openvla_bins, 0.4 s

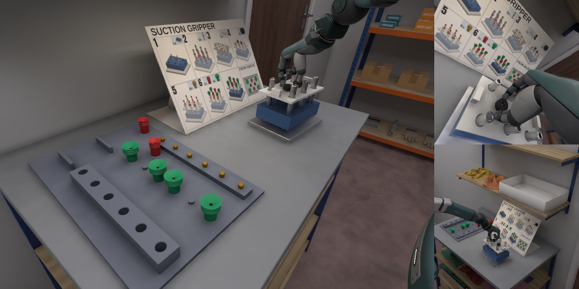R 203 -171 711, -4 84 54, -48 -49 73, 16, tips 14 25 125, 18 67 125, 6 45 70. Base. Camera 365, 5 -84 -54

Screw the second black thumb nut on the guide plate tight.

128 128 128 128 128 128 1 125 138 127 132 118 127 128 128 128 128 128 128
